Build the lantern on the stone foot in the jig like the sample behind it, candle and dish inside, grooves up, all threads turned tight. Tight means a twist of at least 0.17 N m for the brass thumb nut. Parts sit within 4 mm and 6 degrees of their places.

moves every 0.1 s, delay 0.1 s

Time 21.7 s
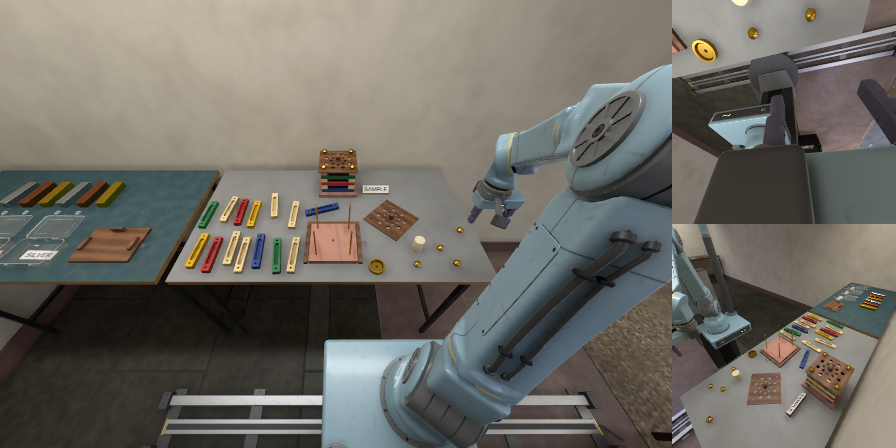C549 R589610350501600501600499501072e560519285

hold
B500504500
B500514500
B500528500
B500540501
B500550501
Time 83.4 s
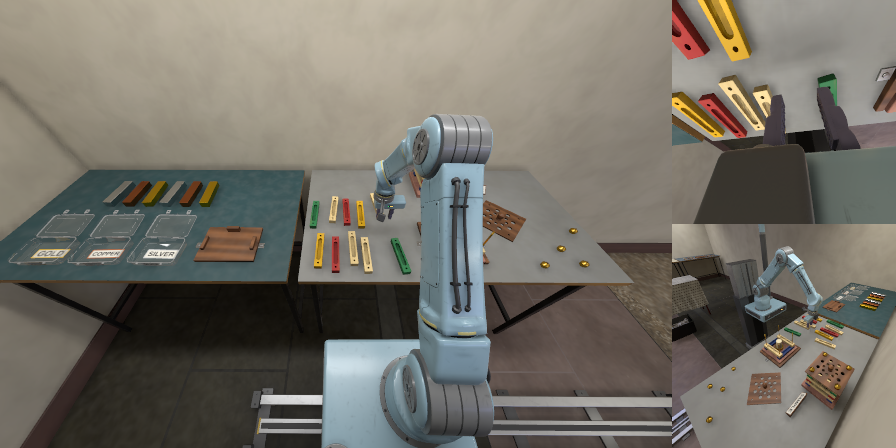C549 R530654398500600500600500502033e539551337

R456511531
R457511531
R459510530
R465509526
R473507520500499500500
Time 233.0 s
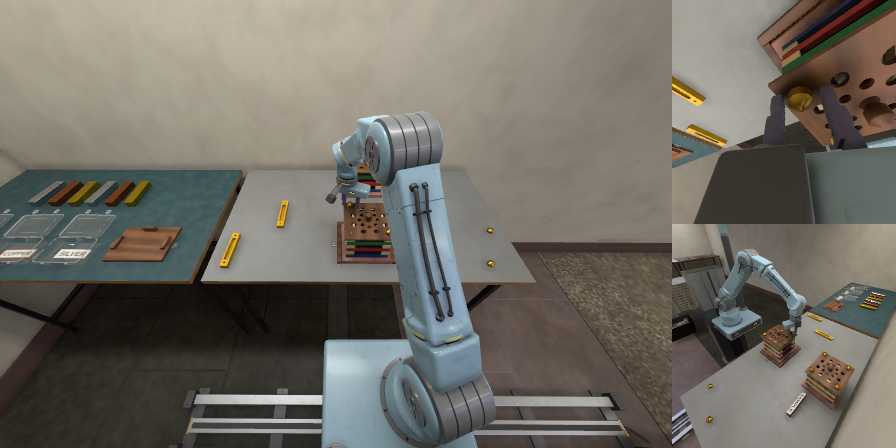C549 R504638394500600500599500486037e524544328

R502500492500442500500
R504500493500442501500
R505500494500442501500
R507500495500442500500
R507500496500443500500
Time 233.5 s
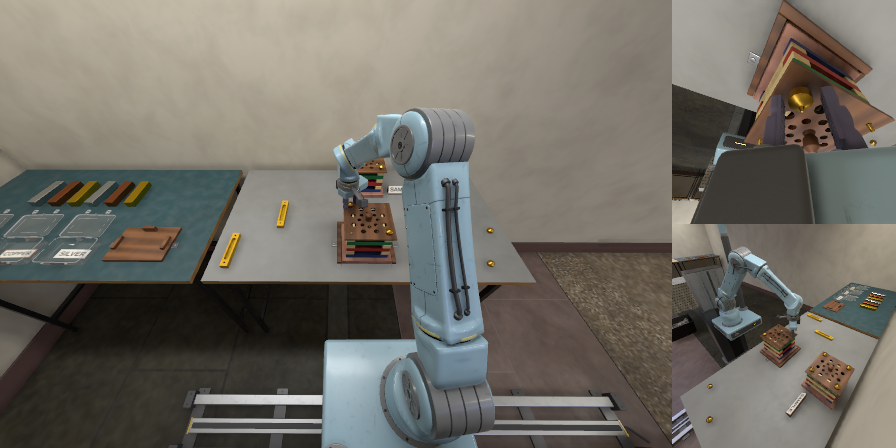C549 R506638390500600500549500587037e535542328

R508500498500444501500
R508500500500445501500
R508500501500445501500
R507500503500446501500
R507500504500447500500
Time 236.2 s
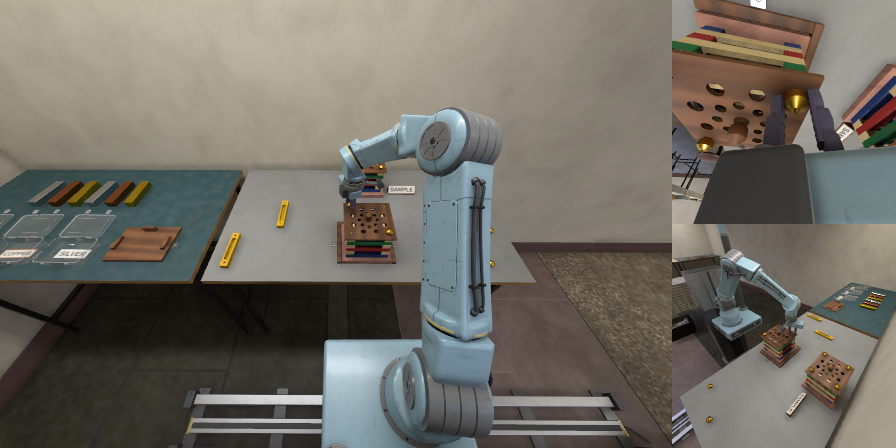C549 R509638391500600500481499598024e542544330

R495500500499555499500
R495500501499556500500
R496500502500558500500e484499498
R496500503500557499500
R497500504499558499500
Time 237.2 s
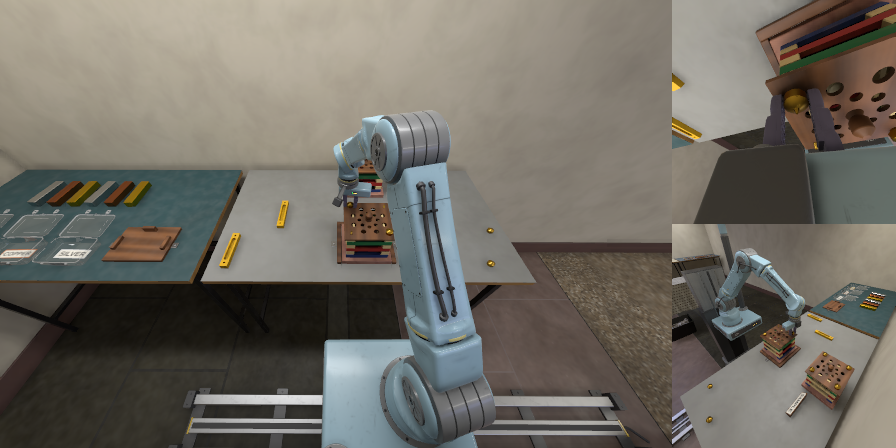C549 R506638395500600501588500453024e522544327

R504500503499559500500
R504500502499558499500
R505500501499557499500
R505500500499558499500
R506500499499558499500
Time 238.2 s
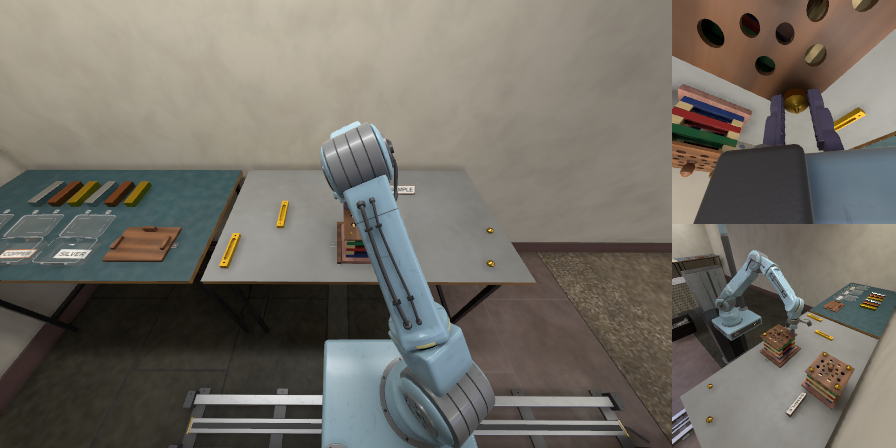C549 R511638395500600500412500453024e502550324

R501500494500559500500
R500500494500554500500
R499500495500544499500
R500500496500531499513
R501500498500515500500
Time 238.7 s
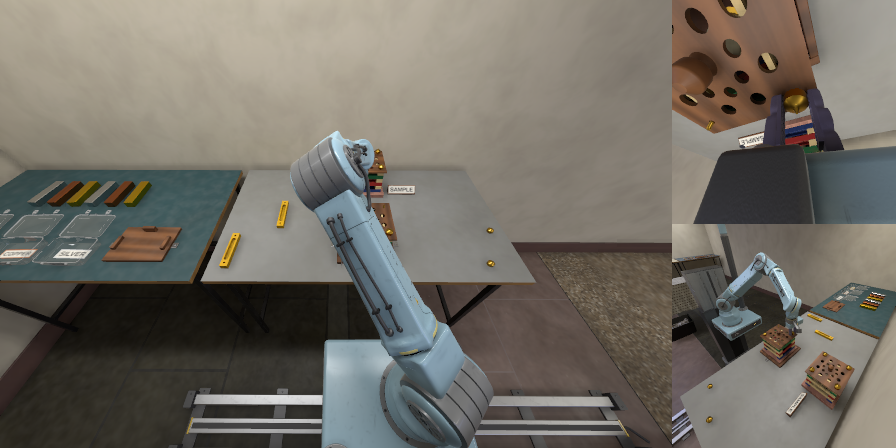C549 R511638393500600500404500528027e492554321

hold
R502500499
hold
hold
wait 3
R501500502500486500500
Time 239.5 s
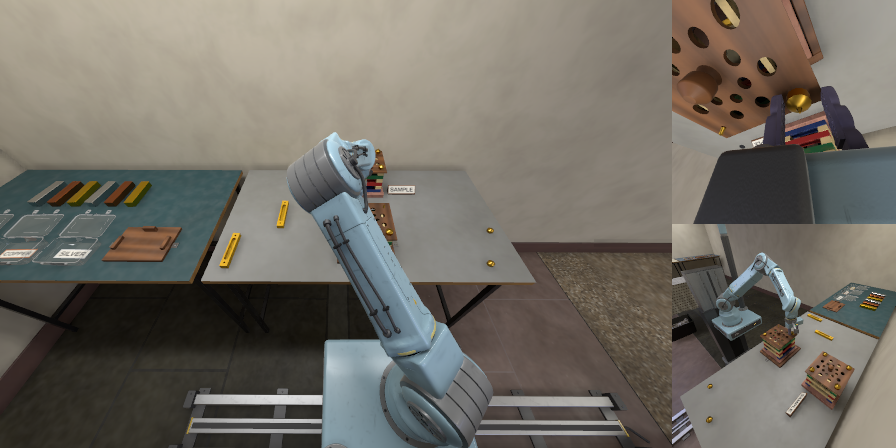C549 R512638393500600500405500532037e492554321

R503499504500470500500
R502499506500456500500
R499500507500447500500
R497500508500442501500
R496500507500443501500
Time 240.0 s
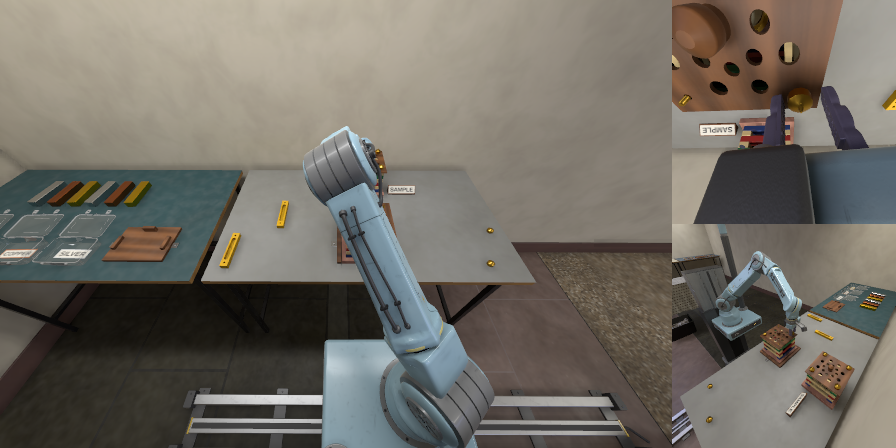C549 R512638396500600500413500451037e502550324

R494500506500442500500
R492500505500442500500
R492500503500442500500
R493500501500443500500
R492499499499442501500
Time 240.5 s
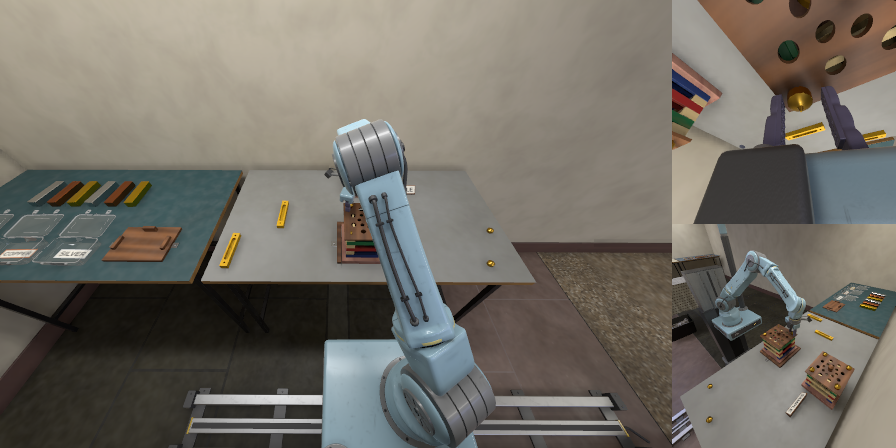C549 R508638398501600500502500400037e511547327

R492500498499442501500
R493500496500442500500
R494500494501443500500
R495500492500442501500
R497500492500442501500
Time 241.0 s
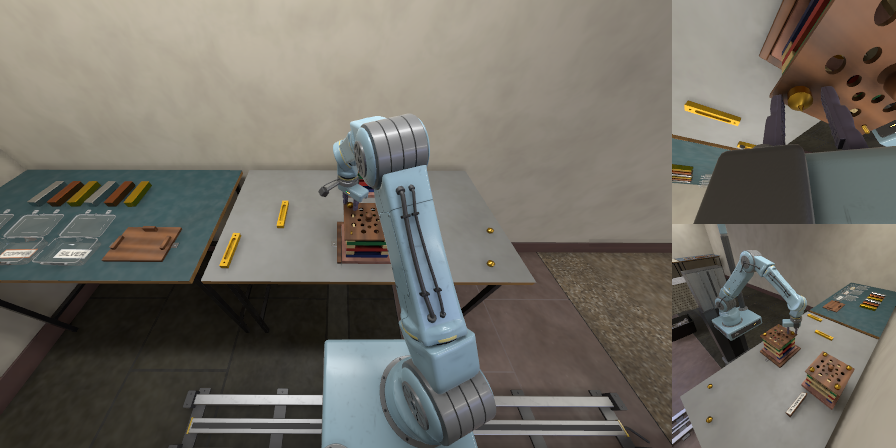C549 R505638396500600500584500446037e520545328

R499500492500442500500
R500500492500442500500
R502500492500442500500
R504500492500442501500
R505499494500442501500
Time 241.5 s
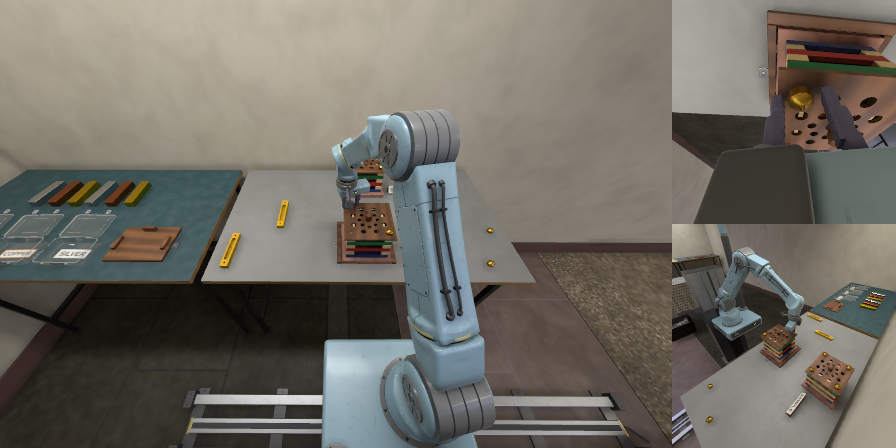C549 R505638391500600500581500559037e530542328

R507500495500443500500
R507500496500444500500
R508500498500444501500
R508501500500444501500
R508501501500445501500
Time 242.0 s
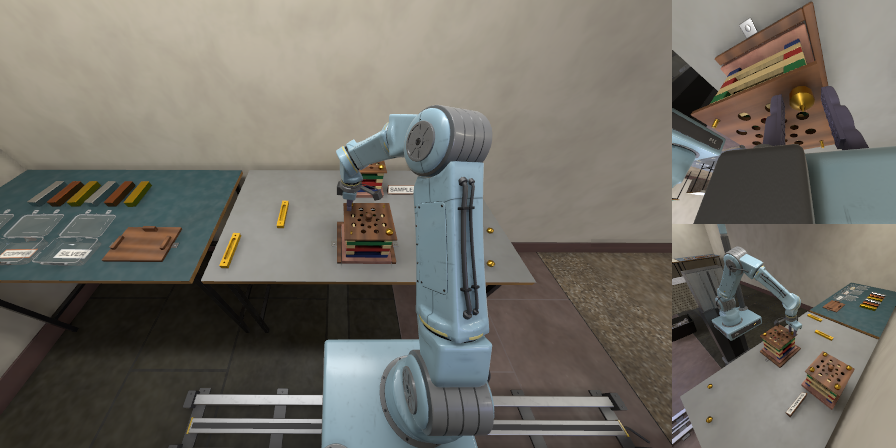C549 R509638390500600500488500599037e542543329

R507500503500447501500
R507499505500446500500
R506500506500447500500
R504500506500447501500
R502501506500451501500
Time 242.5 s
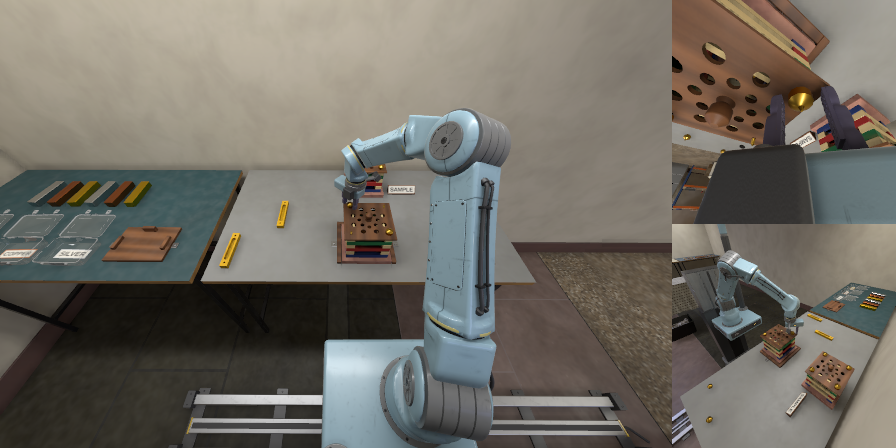C549 R512638392500600500415500552037e551547333

R500501506500458501500
R498501505500470500478
R497501502500486500500
R497500500
hold
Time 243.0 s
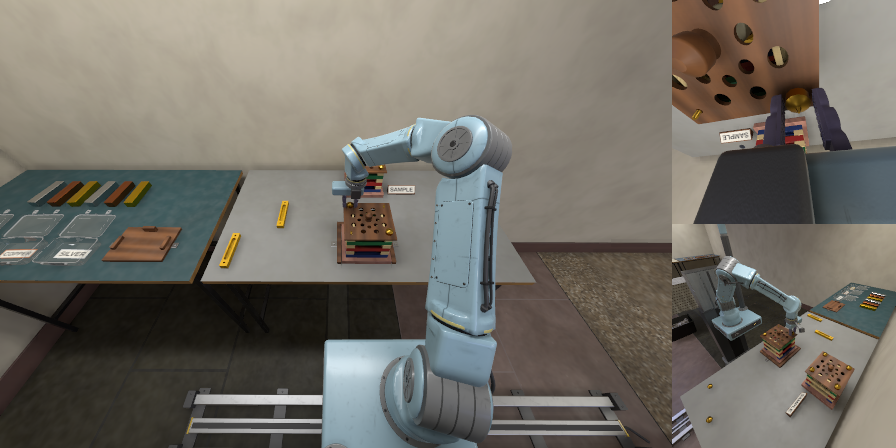C549 R512638394500600500400500499024e553550335

hold
hold
hold
R499500498500515500500e500499499
R499500497500530500500
R498500496500542500500
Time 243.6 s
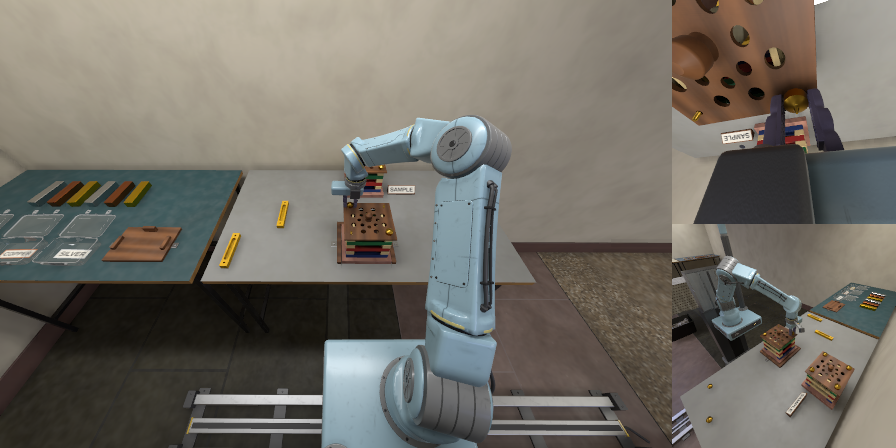C549 R511638393500600500401500515024e553549335

R498500495500549500500
R497500496500553499500
R496500496500553499500
R496500497500553499500
R495500498500555499500
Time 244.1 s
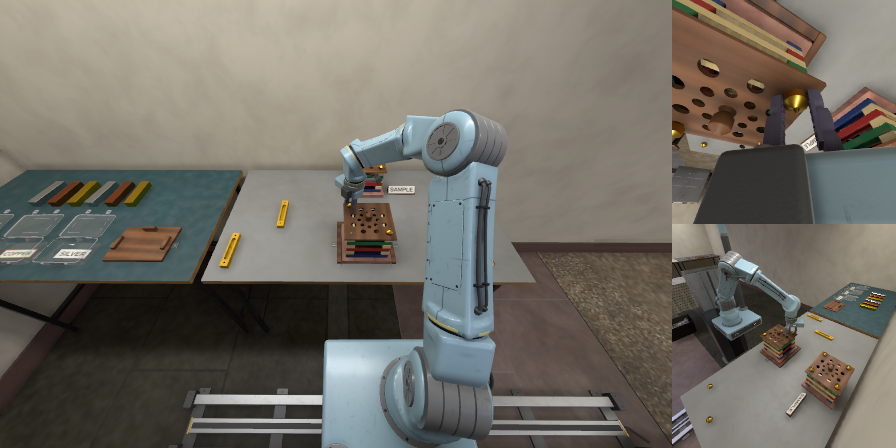C549 R510638391500600500453500588024e545545331

R495500499499556499500
R495500500499555500500
R495500501500556500500
R496500502500557499500
R496500503499559499500
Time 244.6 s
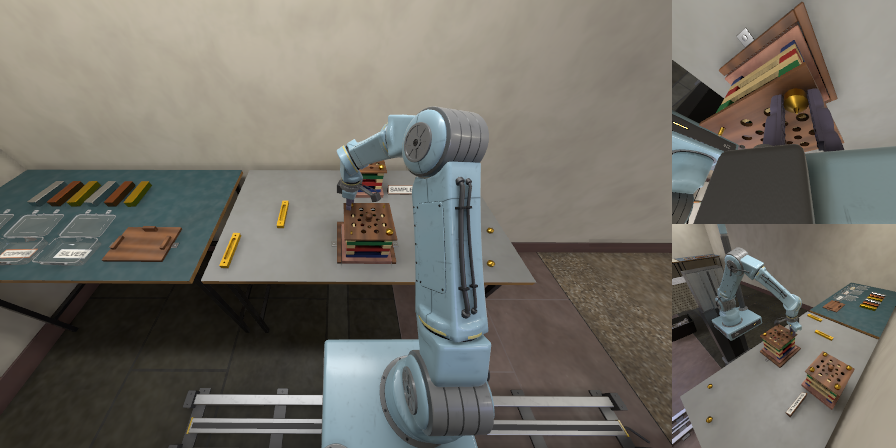C549 R507638391500600501561500579024e534543329

R497500504499559499500
R498500504500559499500
R499500504500559499500
R501500504499559499500
R502500504499558500500
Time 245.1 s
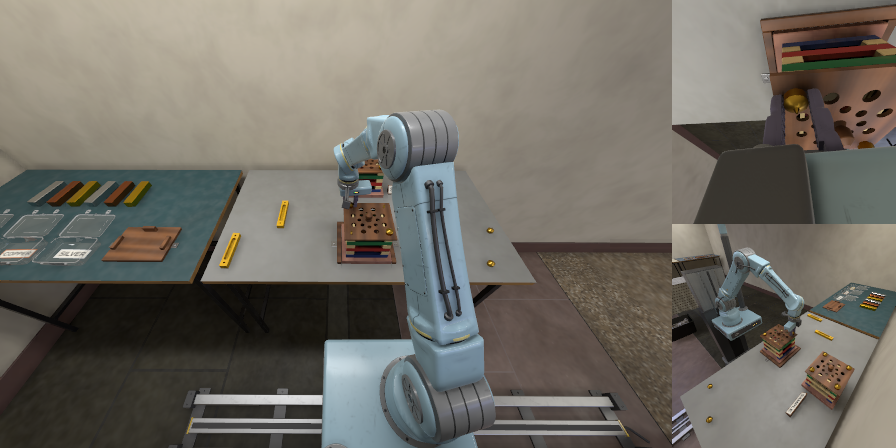C549 R506638394500600501600500492024e523544327

R503500504499558500500
R504500503499559499500
R505500502499559499500
R505500501499558499500
R505500500499559499500
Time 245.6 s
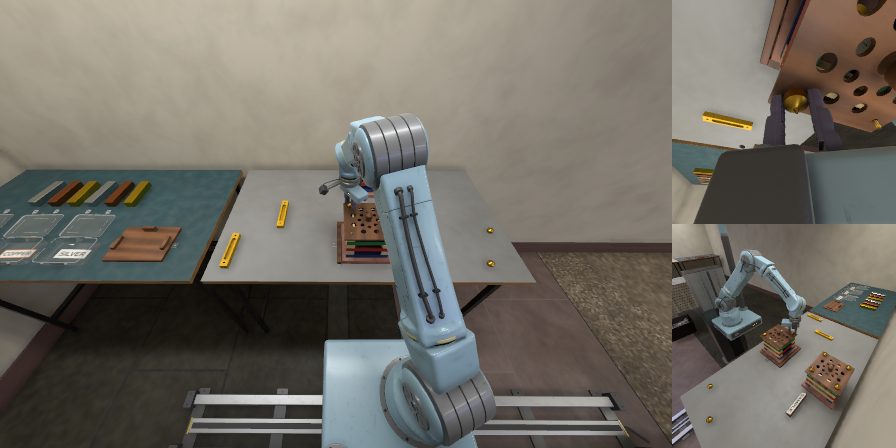C549 R508638397500600500529500404024e514546326

R505500499499559500500
R505500498499559500500
R505500496499559500500
R504500496500558499500
R503500495500558499500e482505495
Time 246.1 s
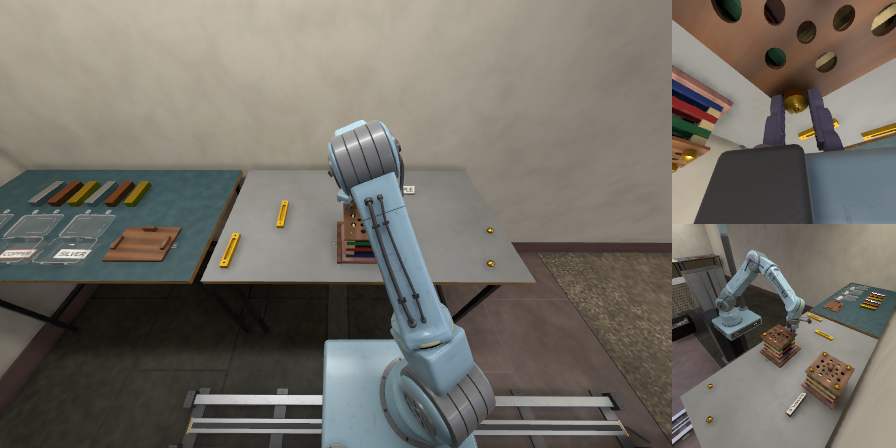C549 R510638396500600500428500431024e503549324

R502500494500558500500
R501501494500559500500
R500500494500554500500
R499500495499545500500
R500500496499531500513e482511497
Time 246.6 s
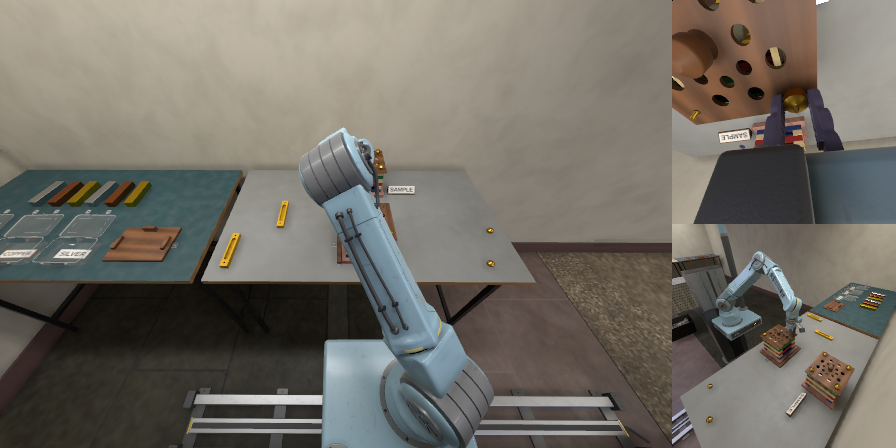C549 R511638393499600500403499524024e493553321

R501500498500515500500
hold
hold
hold
R501500499
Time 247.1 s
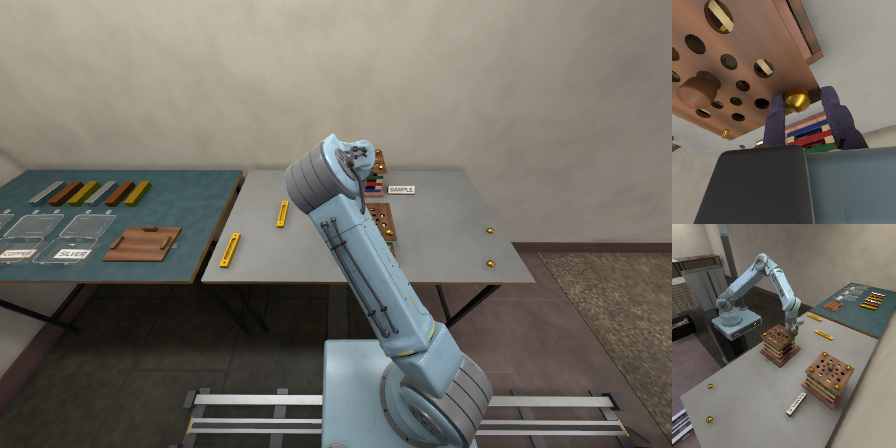C549 R512638393499600500407499537037e491555321

hold
R500500500
hold
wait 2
R502500502500485500500
R503499503500469500500
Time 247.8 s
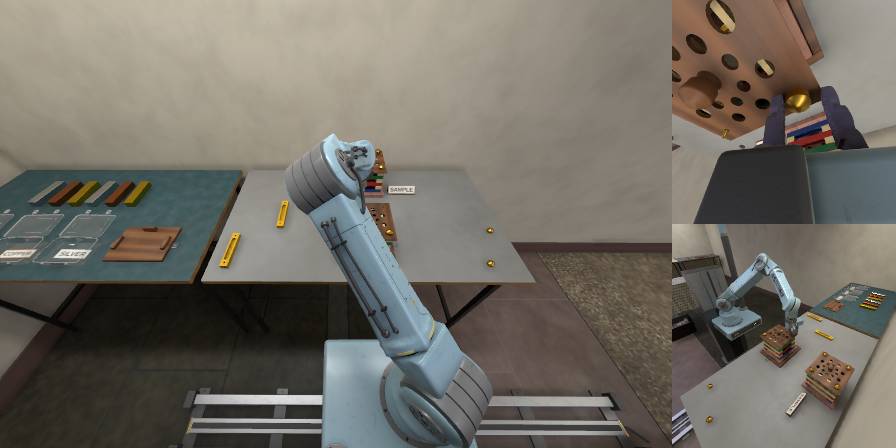C549 R512638393499600500404500528037e492554321

R503499506500456500500
R500499507500447500500
R498500508500443500500
R496500508500442501500
R494500506500441501500
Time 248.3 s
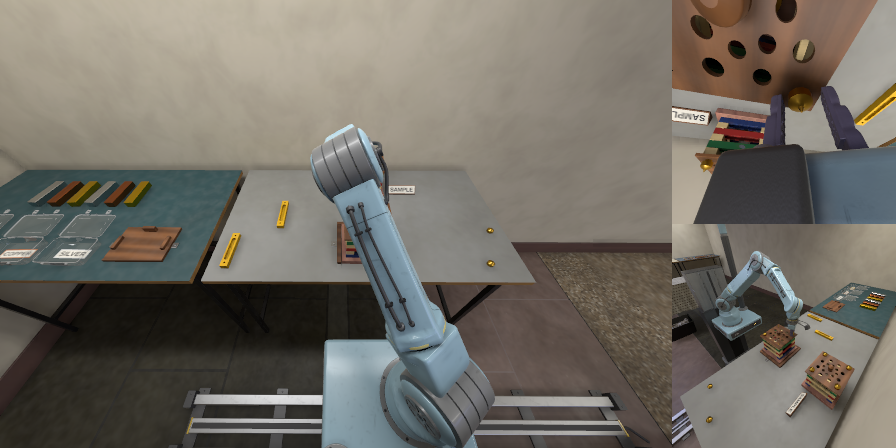C549 R512638396500600500423500437037e503550325

R493500505500442501500
R492499503500442500500
R492500502500442500500
R492500499500443500500
R492500497500442501500
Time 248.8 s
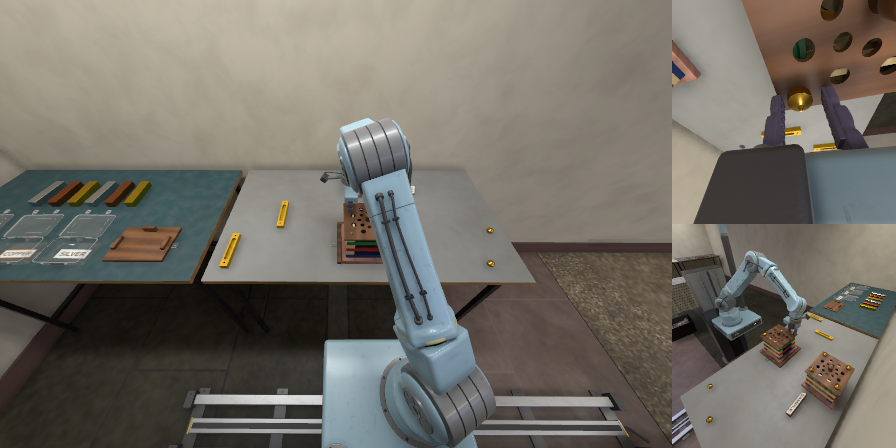C549 R507638398500600500521500402037e512547327

R492500496500442501500
R493500495500441500500
R495500493500442500500
R497500492500442500500
R499500492500442501500
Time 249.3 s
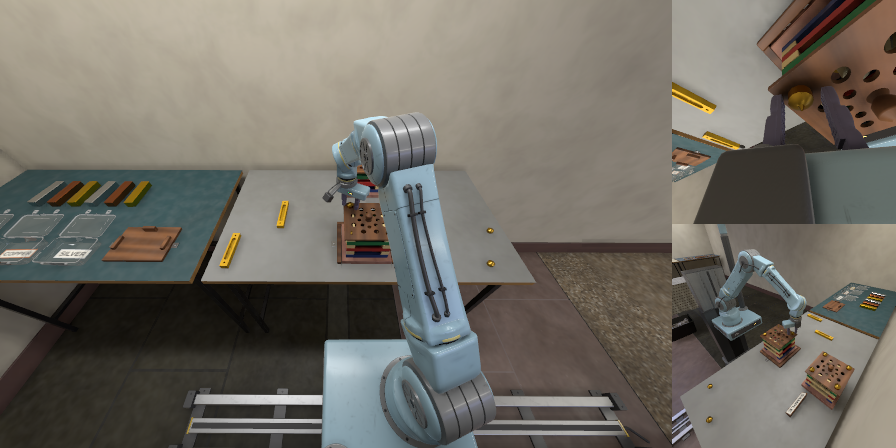C549 R504638394500600500599500484037e521544328

R500500492500442501500
R502499492500442500500
R504500492500442500500
R505500493500442501500
R507500495500442501500
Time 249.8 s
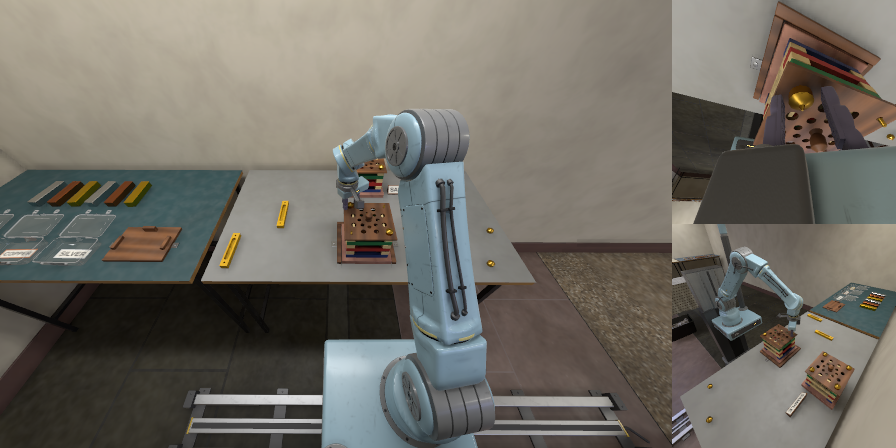C549 R506638390500600500567500574037e532542328

R507500497500443500500
R508501498500444500500
R508501499500446501500
R508500501500447501500
R507500503500446501500
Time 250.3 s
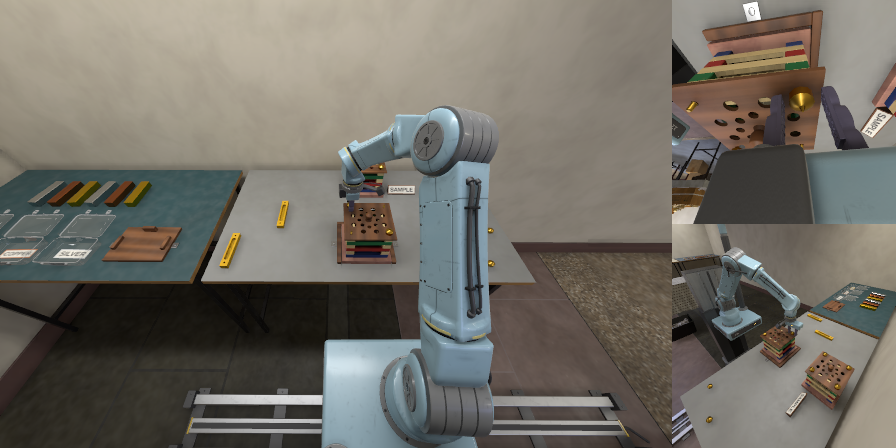C549 R510638390500600500461500592037e543544330

R506500504500447501500
R506500505500447500500
R505500507501447500500
R502500507500450501500
R500501506500457501500
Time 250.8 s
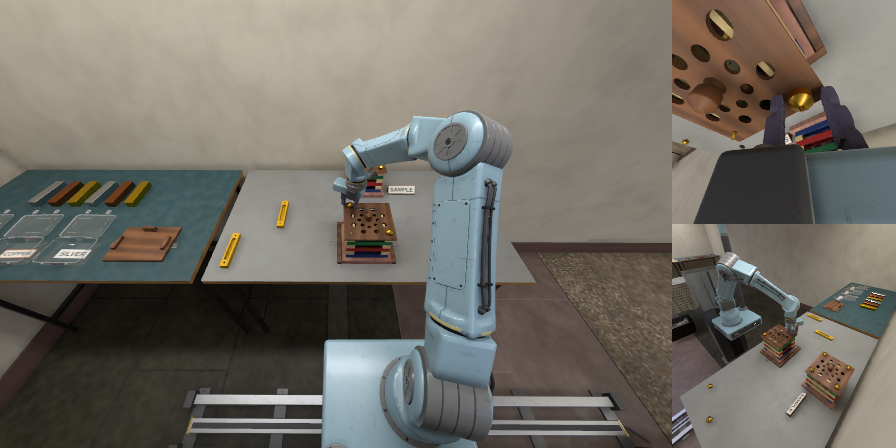C549 R512638393500600500402500521037e552548334

R498501504500468500478
R497501502500484500500
R497500501
hold
hold
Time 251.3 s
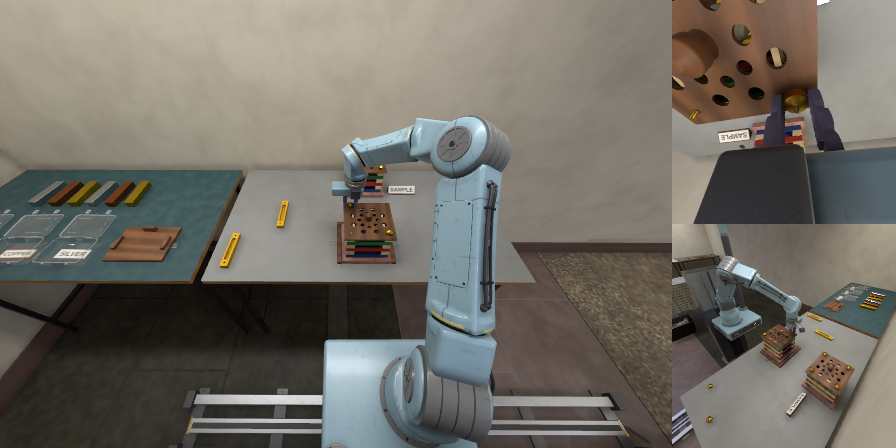C549 R511639394500600500400500500024e553550335

hold
hold
R499500499500515500500
R499500497500530500500
R499500496500542500500
R498500496500550500500
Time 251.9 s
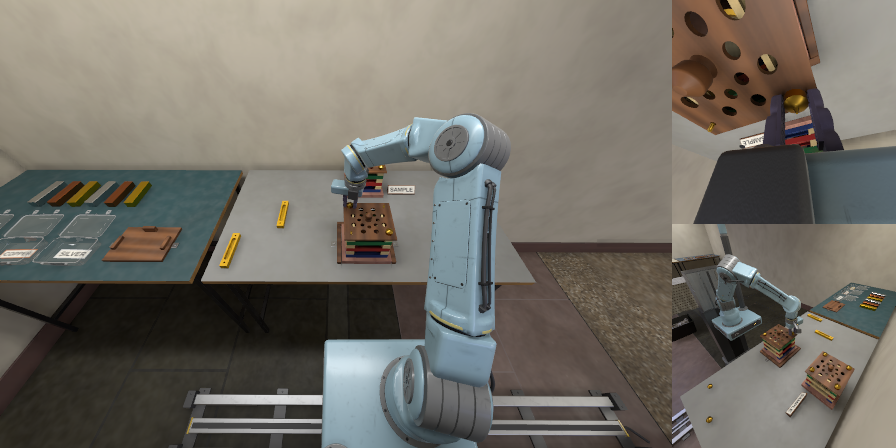C549 R511639393500600500407500537024e551548334

R497500496500554499500
R496500496500553499500
R496500497500553499500
R495500498499555500500
R495500499499555500500
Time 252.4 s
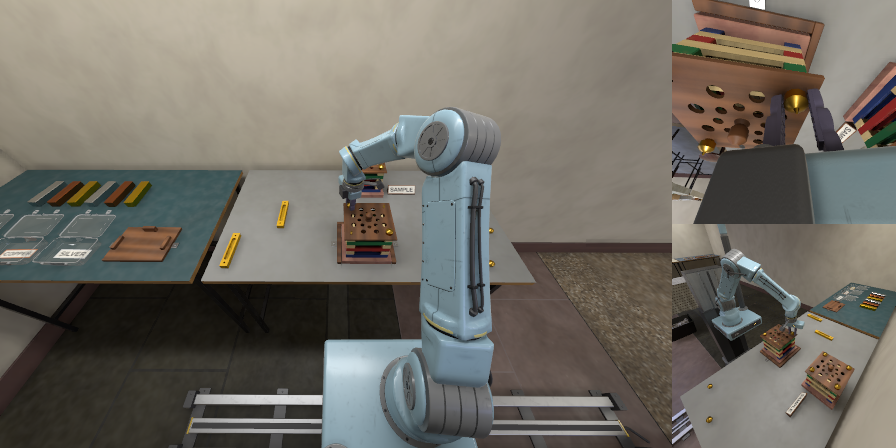C549 R509639391499600500482500598024e542544330

R495500500500556499500
R495500501499557499500
R496500502499557499500
R497500503499558499500e483501498
R497500504500559499500
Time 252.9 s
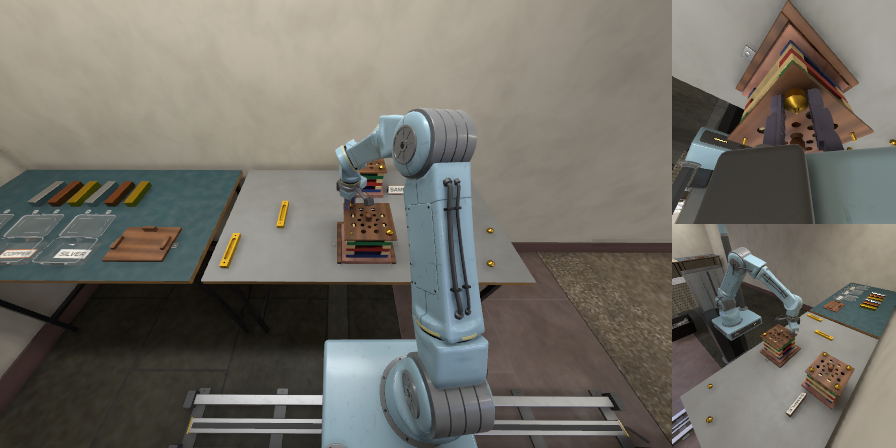C549 R506638392500600500584500554024e531543328

R498500504500559499500
R499500504499558499500
R501500505499559500500
R502500505500559500500
R503500504500559499500
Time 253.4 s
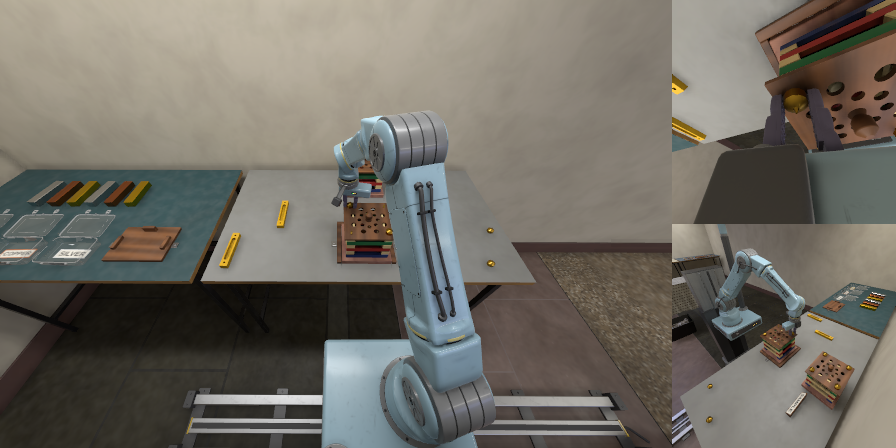C549 R506638395500600501591500460024e521544327

R504500503499558499500
R505500502499559499500
R505500501499559499500
R506500500499559500500
R506500499500559500500
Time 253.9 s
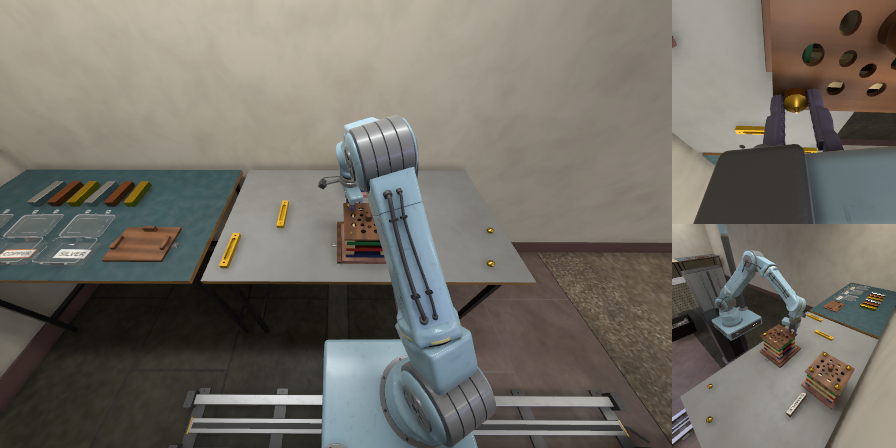C549 R508638397500600500506500400024e511547326

R506500498500559499500
R505500496499558499500
R505501495499558500500
R504501494500559500500
R503501494500560500500
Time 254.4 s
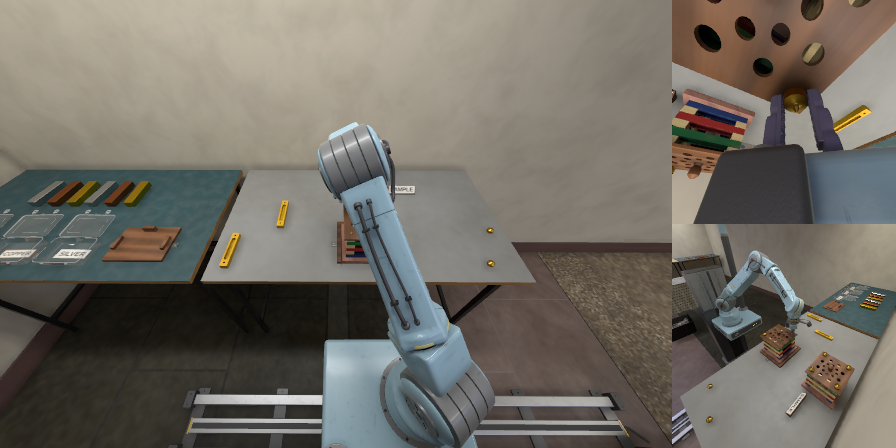C549 R511638395500600500409500459024e501550324

R502501493499559500500
R500501493499554500500
R499501495499545500500
R500500497500532500513
R501500498500516500500
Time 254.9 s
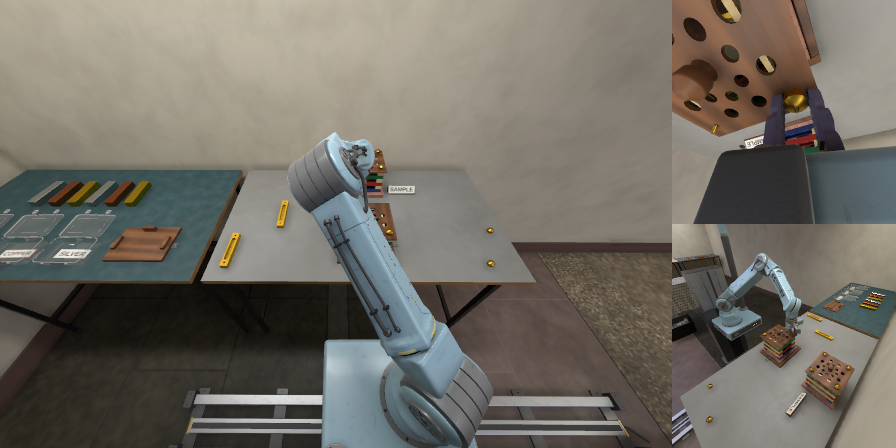C549 R511638393500600500407499537027e491555321

hold
hold
hold
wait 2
R502500501500486500500
R504500503500471500500
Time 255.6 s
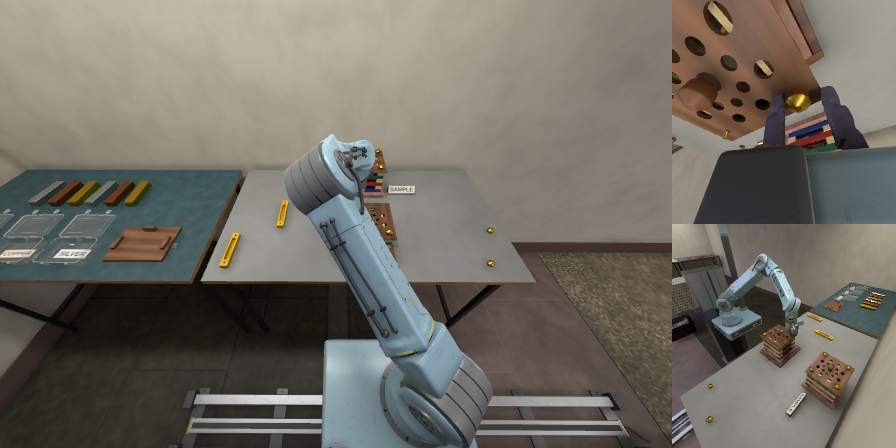C549 R512638393499600500405500531037e491555321

R503499505500458500500
R500500506500451500500
R497500506500455500500
R496501504500465500478
R496500501500480500500
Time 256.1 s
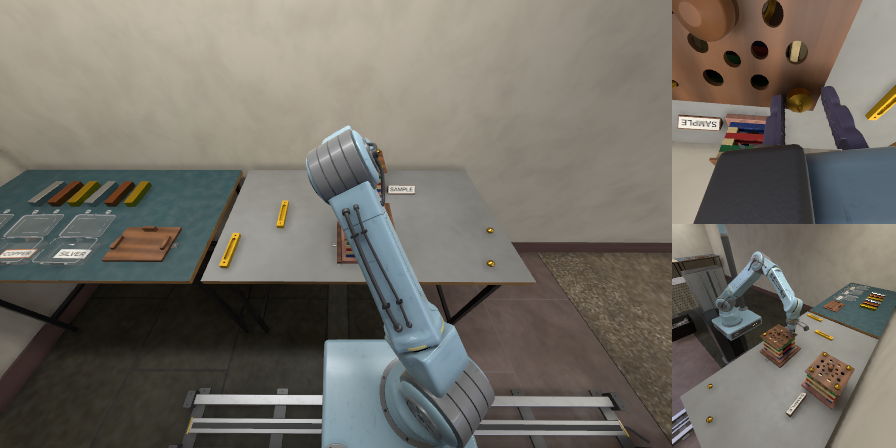C549 R511638395500600500412500452035e500551324

R497500499
hold
hold
hold
hold
R500501499500514501500
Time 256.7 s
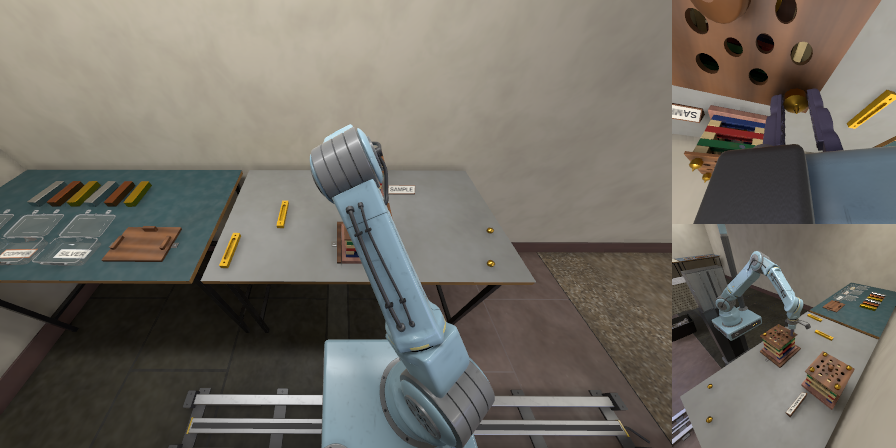C549 R511638395500600500413500450023e500550324

R501501497500529500500
R501501495500542500500
R500501494500550500500
R499500495499546500500
R499500497499537500513
